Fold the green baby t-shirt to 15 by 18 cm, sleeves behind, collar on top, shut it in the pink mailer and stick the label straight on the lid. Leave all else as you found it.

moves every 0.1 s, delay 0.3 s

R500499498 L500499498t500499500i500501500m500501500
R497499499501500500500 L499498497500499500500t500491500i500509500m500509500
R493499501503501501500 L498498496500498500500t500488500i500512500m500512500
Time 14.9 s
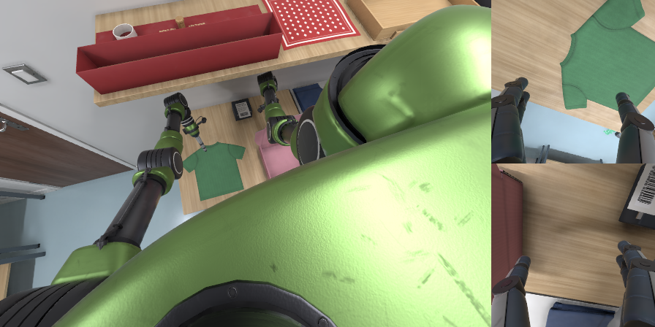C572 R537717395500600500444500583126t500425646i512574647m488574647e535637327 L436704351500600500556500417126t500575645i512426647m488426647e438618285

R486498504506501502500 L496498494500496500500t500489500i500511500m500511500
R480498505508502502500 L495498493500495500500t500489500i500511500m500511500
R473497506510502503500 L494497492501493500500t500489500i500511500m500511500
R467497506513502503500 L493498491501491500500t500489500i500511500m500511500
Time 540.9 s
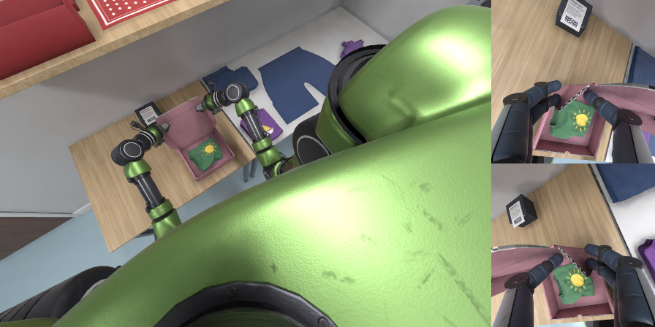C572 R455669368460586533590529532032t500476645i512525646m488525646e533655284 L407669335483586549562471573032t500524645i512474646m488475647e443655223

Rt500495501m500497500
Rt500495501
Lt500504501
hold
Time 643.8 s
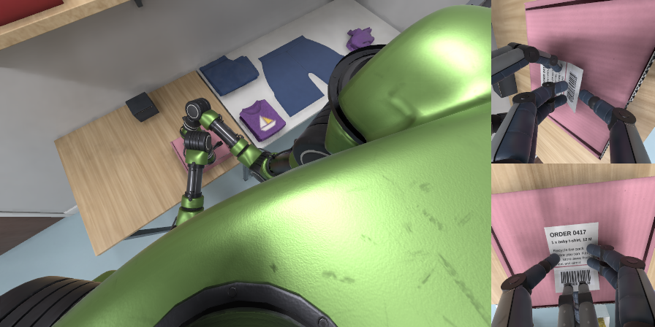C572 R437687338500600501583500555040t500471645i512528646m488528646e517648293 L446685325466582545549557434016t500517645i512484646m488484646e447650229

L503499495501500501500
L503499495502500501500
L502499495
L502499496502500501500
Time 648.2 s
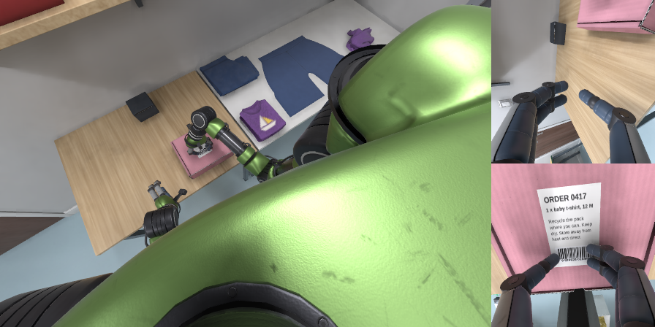C572 R444687329500600501583500555040t500471645i512528646m488528646e525650287 L411663277440546566531589467016t500517645i512484646m488484646e457635163

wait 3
L501500501
hold
hold
L500500501
hold
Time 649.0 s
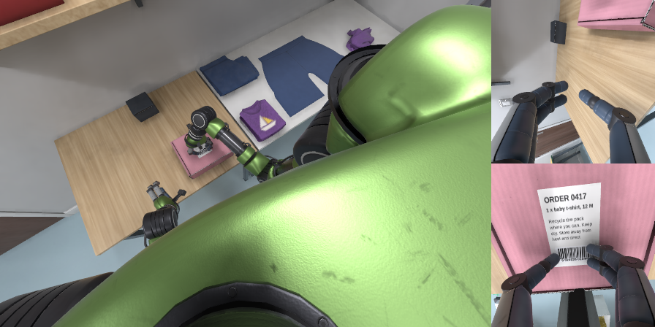C572 R443687329500600501583500555040t500471646i512528647m488528646e525650287 L410663276440545566531589467016t500517645i512484646m488484646e459634162

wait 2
R501501500
R501497501
R501494501i500502500
R500492502i500501500 L501499500
R500493501t500500499i500500499
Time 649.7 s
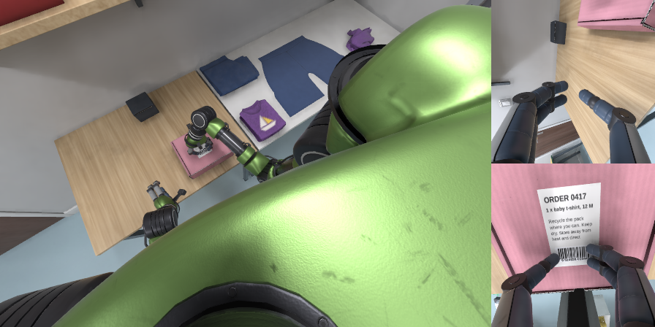C572 R444687329500600501583500555040t500471646i512528647m488528646e525650287 L410663277440545566531589467016t500517645i512484646m488484646e458635163

hold
Ri500499500
hold
hold
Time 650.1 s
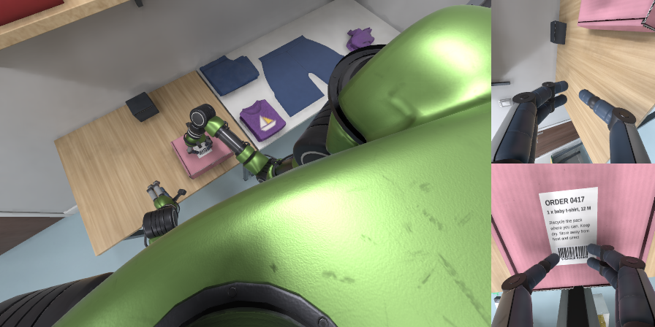C572 R444685329501600500583499555040t500471646i512529647m488528646e524650287 L410663276440545566531589467016t500517645i512484646m488484646e459635162

R499498502t500508500i500492500m500492500
R497497505t500511500i500488500m500488500
R495496508t500511500i500488500m500488500
R495495510t500511500i500488500m500488500
R495496510t500503499i500497499m500497499
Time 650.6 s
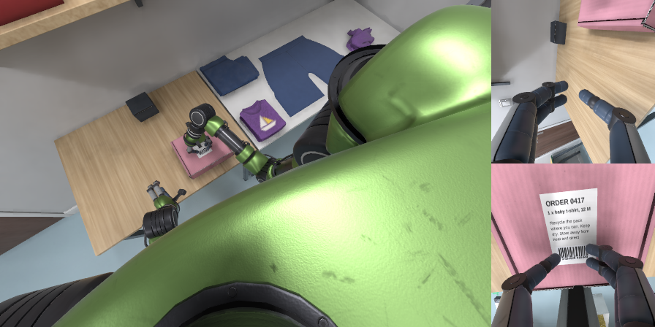C572 R443685329501600501583499555033t500475645i512524647m488525647e524650287 L410663276440545566531589467016t500517645i512484646m488484646e458635162

R494496510t500511496i500491497m500491497
R493497510t500502500i500499500m500499500
R493498511t500508497i500493498m500494498
R493499512t500498502i500500501m500500501
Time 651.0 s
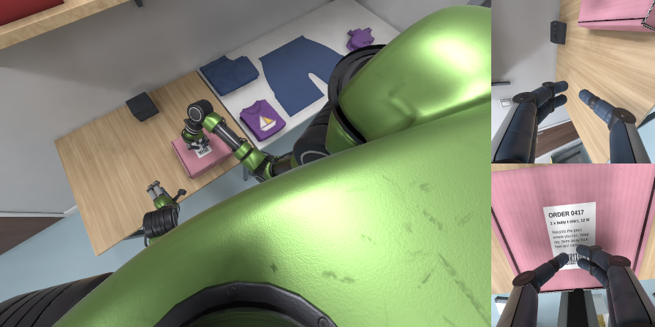C572 R442683332501600500583499555011t500485645i512513647m488513646e521649290 L410663276440545566531589467016t500517645i512484646m488484646e459635162

R493500512t500502499i500497499m500498499
R492502512t500509496i500492497m500492497
R492503513t500499500i500500501m500500501
R492504512t500504499i500496499m500497499
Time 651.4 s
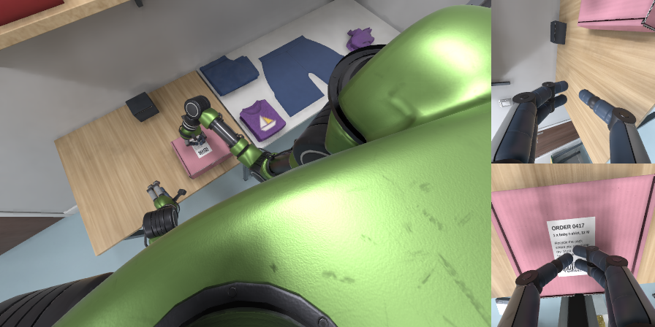C572 R439683336501600500583499555000t500491643i512508645m488509645e518648293 L410663276440545566531589467016t500517645i512484646m488484646e459635162

R494504511t500494503i500503502m500504502
R496504507t500501500i500499499m500499500
R498504504t500495503i500505502m500504502
R499504502t500497502
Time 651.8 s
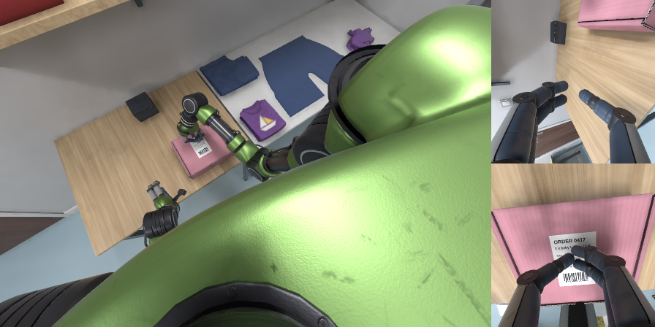C572 R435684341501600500583499555000t500494642i512505645m488506644e514647296 L410663276440545566531589467016t500517645i512484646m488484646e459635162

R500504501
R500504500
R501505500
R501505500
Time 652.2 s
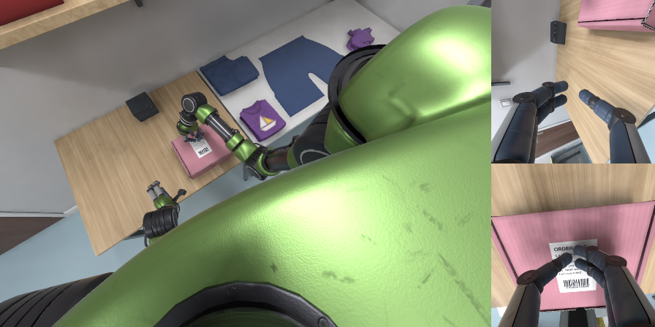C572 R434686343501600500583499555002t500490645i512509646m488509646e513646298 L410663276440545566531589467016t500517645i512484646m488484646e459635162

R501505499
hold
hold
hold
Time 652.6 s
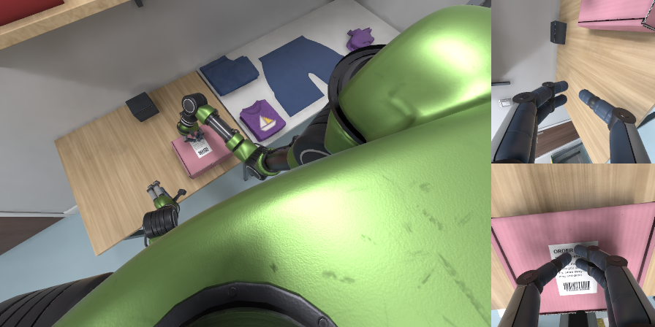C572 R434687344500600501583499555004t500489645i512510647m488510646e513646298 L410663276440545566531589467016t500517645i512484646m488484646e458635163

Rt500499501
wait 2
R501503500t500498501
R501501500
R501500499
R501498499
R502496498t500498501
R502494497t500498501
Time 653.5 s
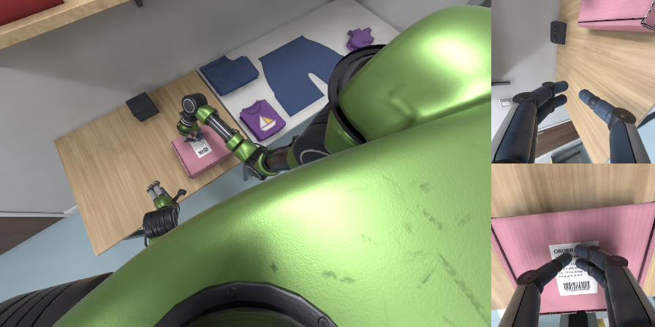C572 R434687344500600501583499555003t500490645i512510647m488510646e513646298 L410663277440545566531589467016t500517645i512484646m488484646e458635163

R505494493t500500499
R507494489t500501499
R510497487
R510499486
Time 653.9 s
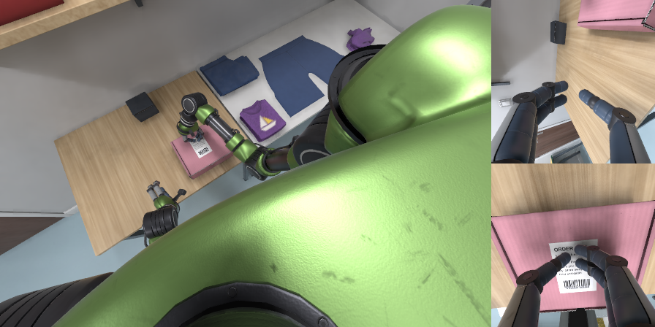C572 R434686343501600500583499555005t500488646i512510647m488510646e513646297 L410663276440545566531589467016t500517645i512484646m488484646e459635162

R510502487
R508504488
R506505491
R503505495
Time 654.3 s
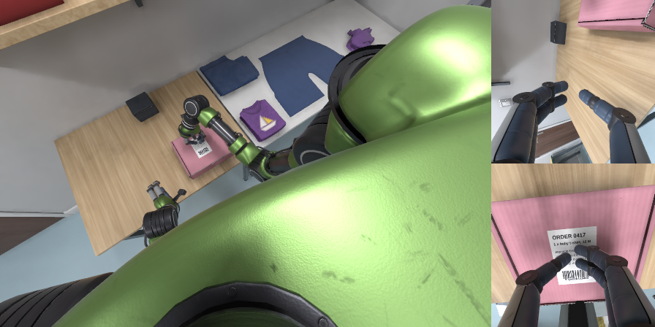C572 R437685339500600501583499555005t500489645i512510647m488510646e516647295 L410663276440545566531589467016t500517645i512484646m488484646e459635162

R501505498
R501505499
R501504499
R501504499
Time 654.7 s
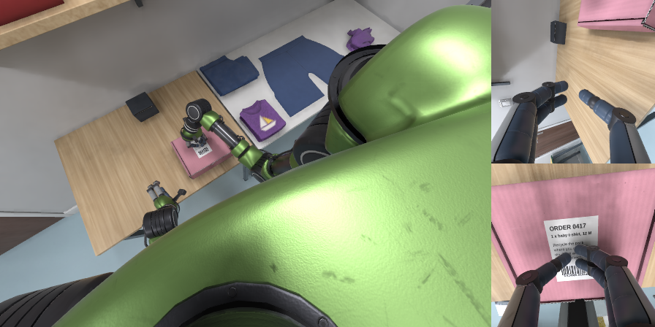C572 R439687336501600501583499555005t500489645i512510647m488510646e519648292 L410663276440545566531589467016t500517645i512484646m488484646e458635162

hold
R501504500
Rt500500501i500499500
hold
hold
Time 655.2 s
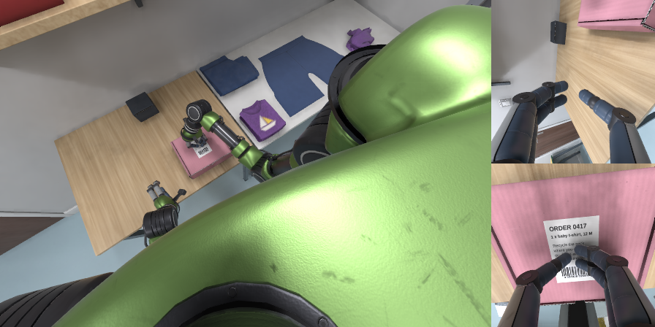C572 R439687336500600501583499555004t500489645i512510647m488510646e519649292 L410663277440545566531589467016t500517645i512484646m488484646e458635163

R501503500
R502501500
R502499500
R502497500
R502495499t500499500
R503494497
R505494493
R508495489
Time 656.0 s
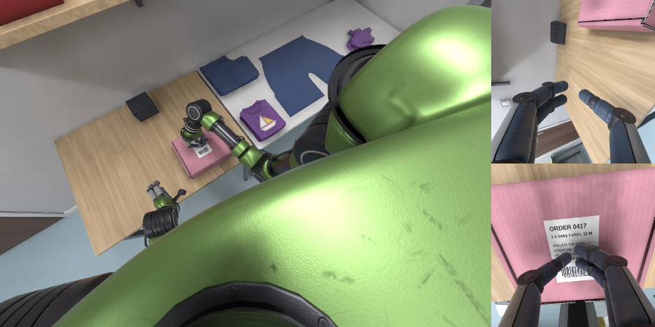C572 R439687336500600501583499555004t500489646i512510647m488510646e519649292 L410663276440545566531589467016t500517645i512484646m488484646e459635162

R509496487
R510499486
R510502487
R508504488
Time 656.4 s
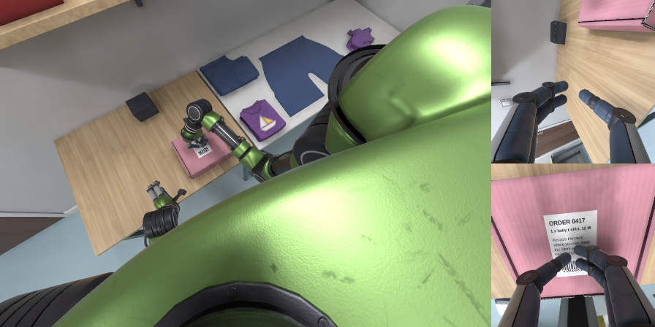C572 R440685335501600501583499555004t500488646i512510647m488510646e520649291 L410663276440545566531589467016t500517645i512484646m488484646e459635162

R506505492
R503505496
R501505498
R501505499
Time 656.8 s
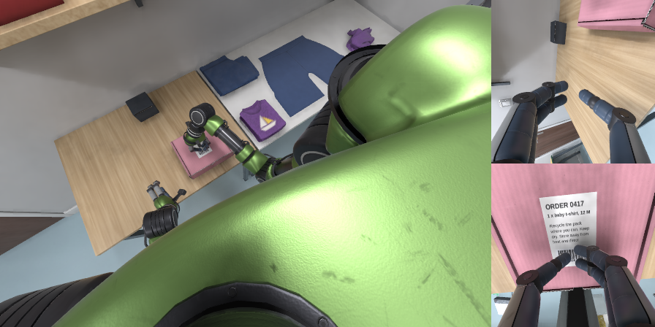C572 R443685330501600501583499555004t500488646i512510647m488510646e524650287 L410663276440545566531589467016t500517645i512484646m488484646e458635162

R501504499
R501504499
hold
hold
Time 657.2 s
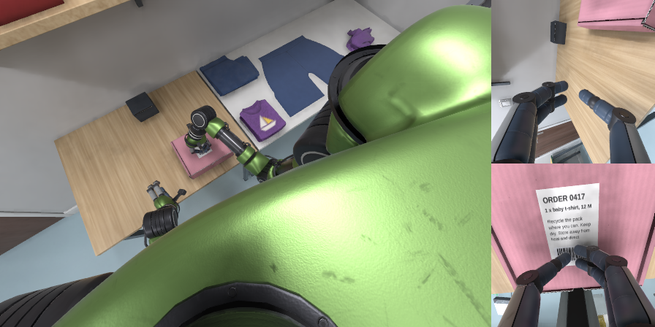C572 R444687328501600501583499555004t500489646i512510647m488510646e525650287 L410663276440545566531589467016t500517645i512484646m488484646e458635162

Ri500501500
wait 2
R502500500
R502496500
R502492500
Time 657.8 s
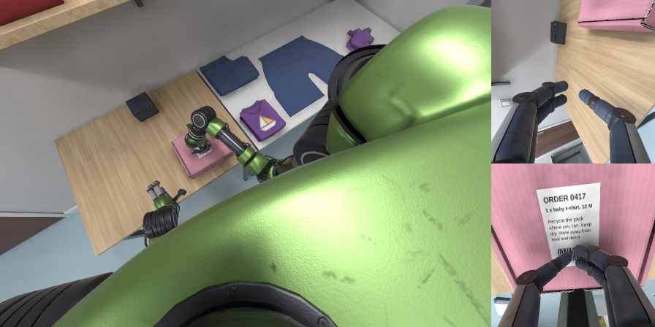C572 R444687329500600501583500555004t500489645i512510646m488510646e525650287 L410663277440545566531589467016t500517645i512484646m488484646e458635163

R501489500
R501491500
hold
hold
hold
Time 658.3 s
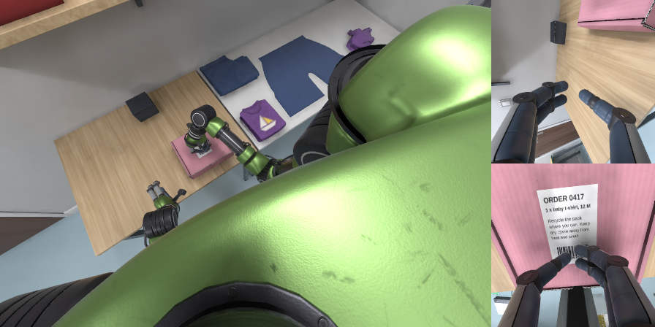C572 R444686328501600501583499555004t500489646i512510646m488510646e525650287 L410663276440545566531589467016t500517645i512484646m488484646e459635162

R500495500t500496500i500504500m500505500 Lt500505500i500495500m500495500
R501491500t500487500i500513500m500513500 Lt500513500i500486500m500486500
R501488500t500480500i500520500m500520500 Lt500521500i500479500m500479500
R501487500t500475500i500524500m500524500 Lt500525500i500474500m500475500
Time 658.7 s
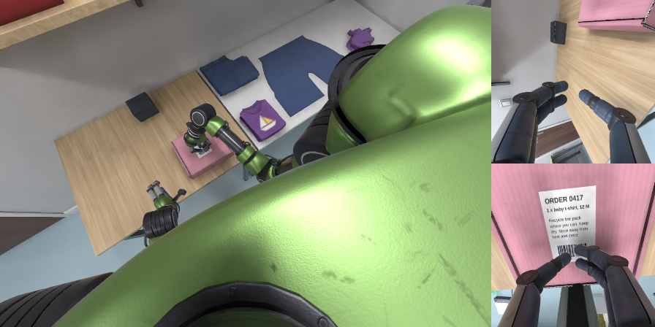C572 R444684329501600501583499555005t500488646i512510646m488510646e524650287 L410663276440545566531589467016t500517645i512484646m488484646e458635162

R501486500t500474500i500527500m500527500 Lt500526500i500473500m500473500
R502486500t500473500i500528500m500528500 Lt500526500i500473500m500474500
R503485500t500474500i500526500m500526500 Lt500526500i500473500m500473500
R505485501t500474499i500528499m500528499 Lt500518501i500482500m500483501
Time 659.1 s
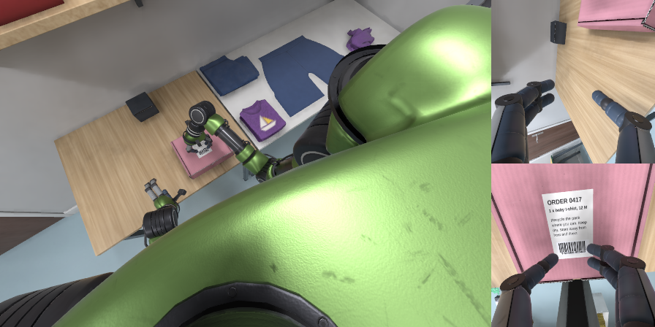C572 R444680329501600501583499555051t500465646i512533647m488533647e524650287 L410663276440545566531589467065t500542646i512460647m488460647e458635162

R507485501t500485500i500519500m500519500 Lt500509500i500488499m500489500
R508485502t500490499i500511499m500511499 Lt500506499m500494499
R509485502
R509485502
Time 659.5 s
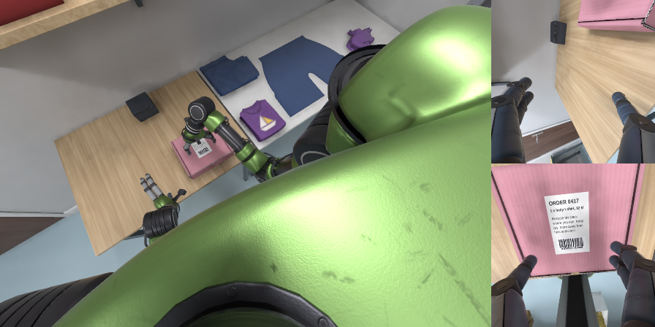C572 R445675329500600501583499555119t500431646i512568647m488568647e523650288 L410663276440545566531589467124t500571646i512430647m488430647e459635162

R510486502t500499500
R510486502
R510487502
R510487502
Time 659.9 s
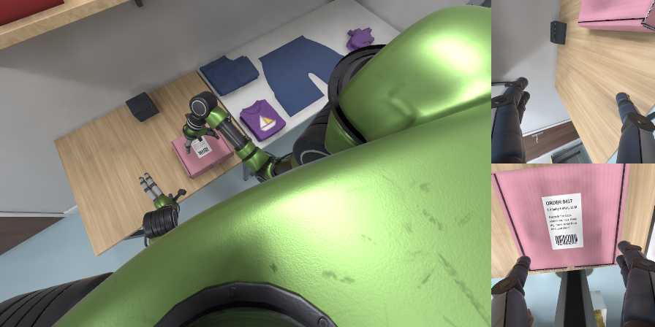C572 R448670330500600501583499555126t500425645i512574646m488574647e523650289 L410663276440545566531589467126t500575645i512426646m488426646e459635162

R510488502
R509489502
R509490502
R508491502
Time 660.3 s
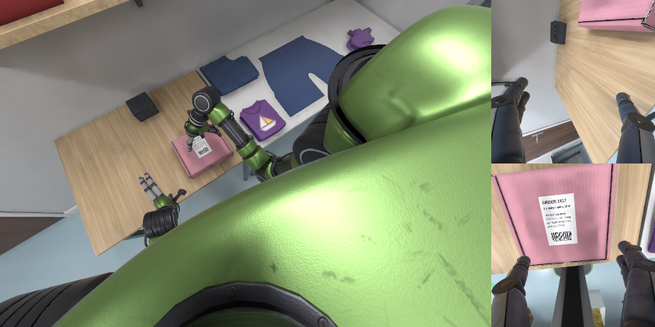C572 R451665331500600501583499555126t500425645i512574646m488574646e523650290 L410663276440545566531589467126t500576645i512426646m488426646e459635162

R508491502
R507491502
R508492502
R508493502
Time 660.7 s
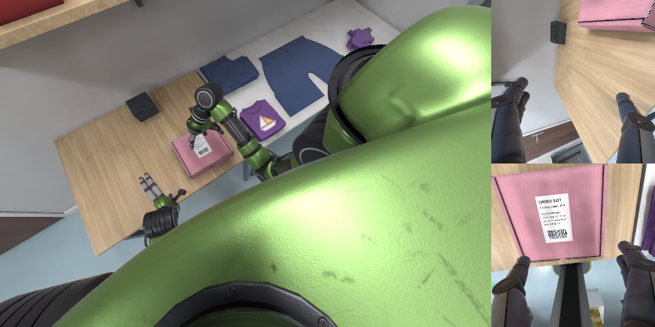C572 R454662332500600501583499555126t500425645i512574646m488574646e523650290 L410663276440545566531589467126t500576645i512426646m488426646e458635162

R508493502
R507493501
R507494501
R507494501
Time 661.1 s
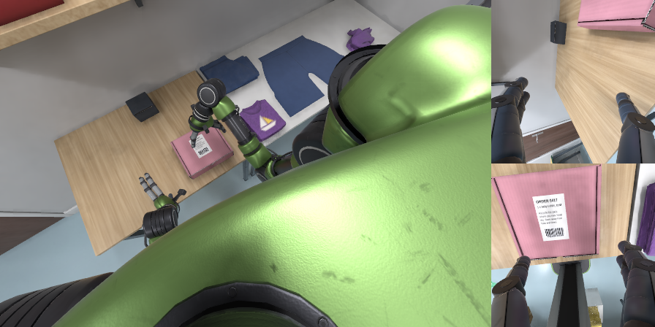C572 R457659333500600500583499555126t500425645i512574646m488574646e523649291 L410663276440545566531589467126t500576645i512426646m488426646e459635162

R506495501
R506496501
R505497501
R505498501500500501500
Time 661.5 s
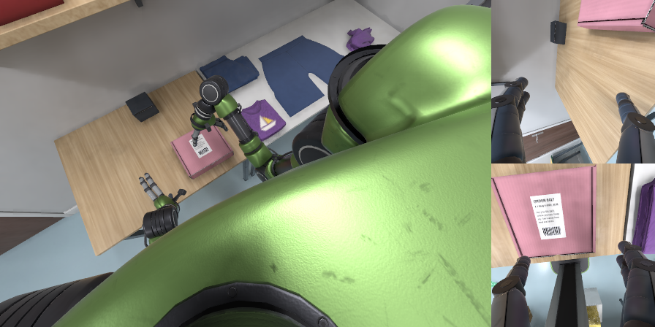C572 R459657333501600501583499555126t500425645i512574646m488574646e523649291 L410663276440545566531589467126t500576645i512426646m488426646e458635162

hold
hold
hold
hold
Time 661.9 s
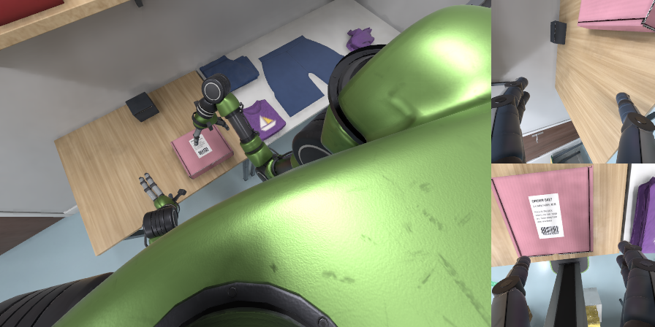C572 R461656334500600500583500555126t500425645i512574646m488574646e523649292 L410663276440545566531589467126t500576645i512426646m488426646e458635162

hold
hold
hold
hold
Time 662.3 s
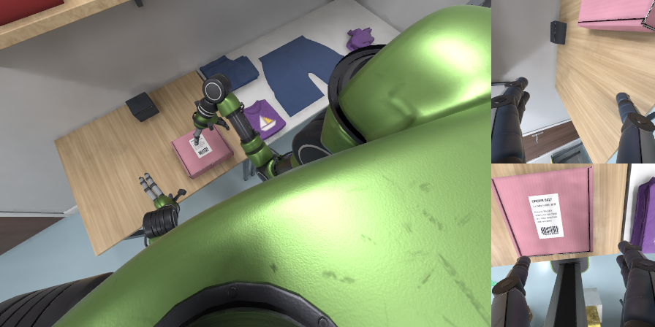C572 R461656334500600500583500555126t500425645i512574646m488574646e524649291 L410663276440545566531589467126t500576645i512426646m488426646e458635162

hold
hold
hold
L501499499
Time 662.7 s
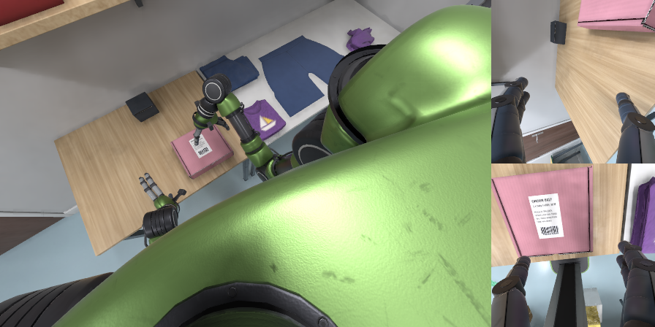C572 R461656334500600500583500555126t500425645i512574646m488574646e524649291 L410663276440545566531589467126t500576645i512426646m488426646e458635162

hold
hold
L501500499
hold
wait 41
done
